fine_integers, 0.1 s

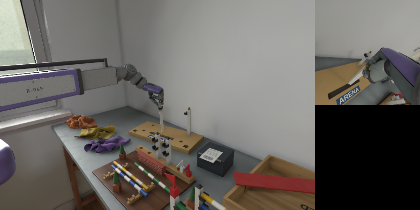R 793 -125 219, 18 -7 -98, 59 -79 16, 0, tips 15 41 121, 16 66 123, 7 32 71, -8 28 64, -17 31 56. Base. Camera 26 -688 512, 76 57 -30, 59 -81 -4
79253,-12504,21919,28553,9621,2282,0,1538,4130,12109,1595,6609,12259,680,3240,7062,-775,2831,6448,-1668,3071,5625,0,0,0

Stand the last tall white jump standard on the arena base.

81786,-10393,21968,27805,12155,2533,0,1660,5487,11544,1758,5279,11963,672,3228,7020,-792,2836,6335,-1629,3055,5756,-2,8,0
